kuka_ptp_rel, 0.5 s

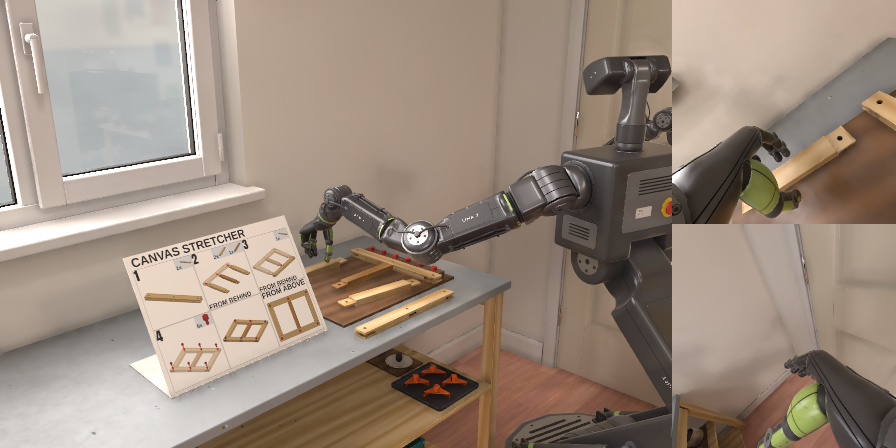R joints 10 61 32 124 78 -89 81, 419 -353 288, 35 71 -61, 80 -57 -21, 96, tips 15 -12 123, 21 106 124, 4 106 125, -13 107 122, -28 104 102. L joints 45 49 -11 59 43 -69 0, 574 574 66, 0 -1 -100, -95 -30 0, 46, tips 15 -16 124, 24 -77 126, 6 -78 125, -10 -40 66, -22 -39 60. Torso joints 295. Base. Camera -1043 1278 712, 86 -41 -30, -43 -90 -2

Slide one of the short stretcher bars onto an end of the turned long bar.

L: PTP_REL {A1 5.47, A2 -1.88, A3 -1.43, A4 -9.08, A5 -0.56, A6 2.47, A7 -5.06}
L: GRIP(46.1)
